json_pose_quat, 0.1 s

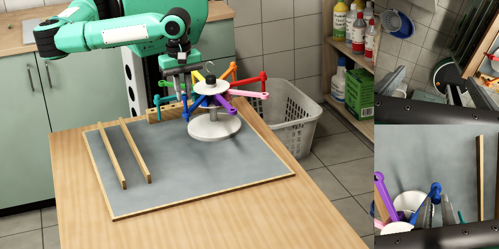R 651 -190 1065, 1 0 -100, -15 -99 -1, 16. L 567 348 1239, 0 0 -100, 0 -100 0, 110. Base. Camera 2109 -820 1794, -81 35 -46, 44 89 -9
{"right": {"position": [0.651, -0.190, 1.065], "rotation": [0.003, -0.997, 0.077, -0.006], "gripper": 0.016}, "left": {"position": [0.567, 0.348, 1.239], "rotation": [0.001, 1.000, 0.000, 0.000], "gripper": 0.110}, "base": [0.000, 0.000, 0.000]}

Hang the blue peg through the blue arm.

{"right": {"position": [0.652, -0.191, 1.037], "rotation": [0.002, -0.997, 0.078, -0.005], "gripper": 0.000}, "left": {"position": [0.569, 0.348, 1.238], "rotation": [0.000, 1.000, 0.000, 0.000]}}
